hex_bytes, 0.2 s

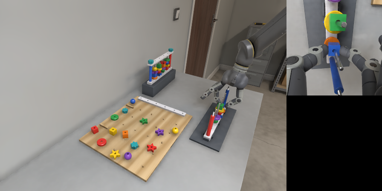R 410 513 780, -20 98 -4, -80 -14 59, 19, tips 0 -23 175, 30 97 176, 0 20 177, -30 94 177. Base. Camera 595, 0 52 85, 100 -1 0

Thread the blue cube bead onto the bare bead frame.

7EE7F2873800800800F8C8007C0813800800800800872826800800800800800800
